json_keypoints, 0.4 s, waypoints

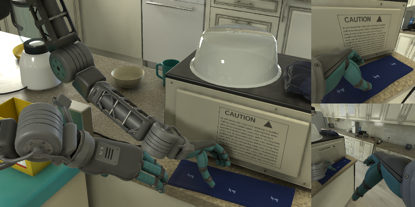R 559 -50 1181, -6 49 -87, 95 30 10, 96, tips 15 -12 123, 21 106 124, 4 106 125, -13 107 122. L 612 303 953, 54 9 -84, -8 -98 -16, 71, tips 15 -4 125, 21 -90 125, 4 -90 125, -12 -91 122. Camera 903 -564 1699, -43 75 -50, 87 50 0
{"right": {"points": [565.7, -108.0, 1286.0, 503.8, -67.2, 1175.3, 613.7, -32.2, 1187.4], "thumb": [14.9, -12.0, 123.1], "index": [21.1, 105.6, 124.2], "middle": [3.9, 106.3, 125.3], "ring": [-12.6, 106.7, 121.6]}, "left": {"points": [547.1, 291.5, 1053.2, 608.5, 258.0, 945.6, 615.6, 347.8, 960.3], "thumb": [15.2, -3.8, 124.6], "index": [21.1, -89.9, 125.1], "middle": [4.0, -90.2, 125.2], "ring": [-12.5, -90.9, 121.6]}}

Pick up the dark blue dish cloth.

{"right": {"points": [565.7, -108.1, 1286.3, 503.8, -67.3, 1175.5, 613.7, -32.3, 1187.7]}, "left": {"points": [546.9, 292.0, 1033.0, 608.2, 258.3, 925.4, 615.3, 348.2, 940.0], "thumb": [15.3, -3.5, 124.6], "index": [21.0, -90.0, 125.9], "middle": [4.1, -90.4, 125.2], "ring": [-12.5, -90.8, 121.6]}}
